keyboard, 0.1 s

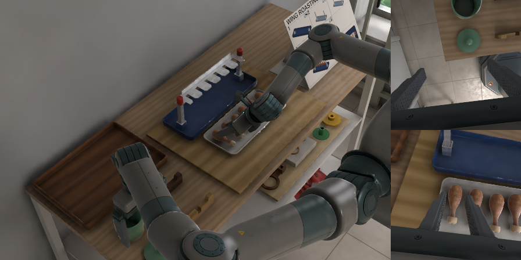R 63 1338 1285, -49 78 39, 63 1 78, 40. L -169 1173 788, 0 100 0, 66 0 75, 128. Base. Camera 1415, -2 72 69, 100 3 0

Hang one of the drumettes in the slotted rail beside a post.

R> a5 f8 w3
